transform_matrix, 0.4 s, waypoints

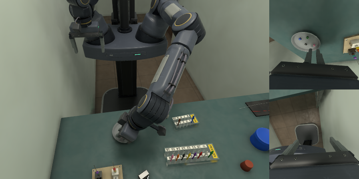R 261 -165 187, 0 0 -100, 0 -100 0, 110. L 611 -36 43, -19 -46 -87, 92 -39 1, 14. Camera 936 -3 599, -70 5 -71, 7 100 0
right matrix: 1.000 0.000 -0.002 0.261 0.000 -1.000 -0.001 -0.165 -0.002 0.001 -1.000 0.187; gripper: 0.110
left matrix: 0.345 0.919 -0.192 0.611 0.795 -0.395 -0.460 -0.036 -0.499 0.006 -0.867 0.043; gripper: 0.014

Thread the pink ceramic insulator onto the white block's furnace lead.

right matrix: 1.000 0.000 -0.001 0.261 0.000 -1.000 -0.001 -0.165 -0.001 0.001 -1.000 0.187
left matrix: 0.346 0.918 -0.193 0.604 0.795 -0.396 -0.459 -0.034 -0.497 0.006 -0.867 0.022
